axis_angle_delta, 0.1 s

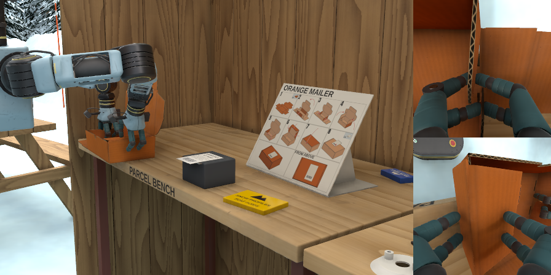R 462 -4 918, 4 46 -89, 9 88 46, 59, tips 19 -38 120, 19 37 119, -19 37 119, -19 -37 119. L 486 223 882, 0 0 -100, 10 100 0, 0, tips 20 -5 120, 19 -17 128, -19 -6 105, -19 7 105. Base. Camera -295 -1544 1289, 56 80 -20, 82 -58 0

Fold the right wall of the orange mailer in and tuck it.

right position: 0.1 0.0 -0.9; rotation: -1.00 0.07 0.00 4.8; gripper: 5.9; thumb: 0.0 0.0 0.0; index: 0.0 0.0 0.0; middle: 0.0 0.2 0.0; ring: 0.0 0.0 0.0
left position: 0.0 0.0 -0.2; rotation: 0.77 0.53 0.35 0.4; thumb: 0.0 -1.9 -1.9; index: 0.0 2.1 -0.8; middle: 0.0 0.9 -0.7; ring: 0.0 -0.9 -0.6
base: 0.0 0.0 0.0
